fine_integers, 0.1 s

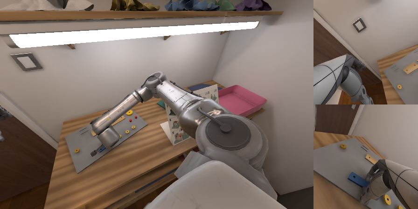R 577 -81 11, 3 0 -100, 100 -1 3, 7, tips 17 36 121, 19 70 122, 7 47 71, -11 44 63. L 634 152 361, 0 0 -100, -100 0 0, 104, tips 9 10 133, 25 -112 135, 6 -113 135, -11 -113 131. Base. Head -44 41. Camera 116 -58 653, 54 -53 -66, -70 -72 0
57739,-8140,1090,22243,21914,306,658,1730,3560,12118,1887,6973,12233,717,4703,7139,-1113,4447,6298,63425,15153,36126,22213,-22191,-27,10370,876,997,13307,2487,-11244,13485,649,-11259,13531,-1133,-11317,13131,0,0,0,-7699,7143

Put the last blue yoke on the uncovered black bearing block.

57703,-8121,1645,22246,21916,270,0,2025,6329,10867,2327,4331,10759,717,4753,6838,-1113,4518,6097,63474,15161,36094,22207,-22188,-24,10370,876,997,13307,2488,-11245,13485,649,-11259,13531,-1132,-11317,13131,8,0,4,-7697,7143
